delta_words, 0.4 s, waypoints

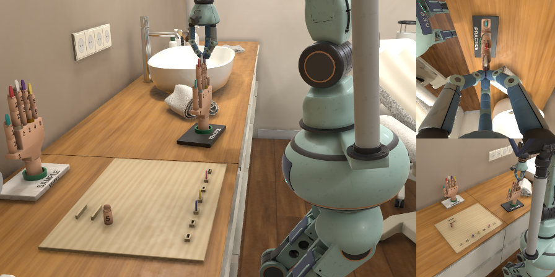R -13 217 1286, 0 100 5, -69 -3 73, 0, tips 0 -9 147, 7 4 147, -6 3 146. Base. Camera 482, 0 36 93, 100 1 0

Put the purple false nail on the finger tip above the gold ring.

R down 1 open 7t500496500i504502500m496503500 B500500500
